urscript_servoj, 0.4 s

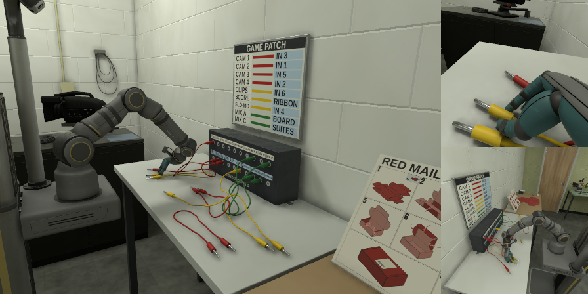R joints -15 48 -9 91 58 73 -88, 413 200 11, -57 16 -80, 27 96 0, 8, tips 13 20 104, 14 45 106, 6 36 62. Torso joints 533. Base. Camera -21 -1065 459, 50 83 -24, 86 -51 1
servoj([-0.2624, 0.8408, -0.1520, 1.5841, 1.0202, 1.2715, -1.5424])
rq_move(230)
set_thumb([0.013, 0.020, 0.104])
set_index([0.014, 0.045, 0.106])
set_middle([0.006, 0.036, 0.062])
set_torso([0.533])
set_base([0.000, 0.000, 0.0000])

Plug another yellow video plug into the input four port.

servoj([-0.2618, 0.8429, -0.1523, 1.5856, 1.0182, 1.2686, -1.5438])
rq_move(255)
set_thumb([0.015, 0.042, 0.098])
set_index([0.017, 0.026, 0.097])
set_middle([0.006, 0.036, 0.058])
set_base([0.000, 0.000, 0.0002])
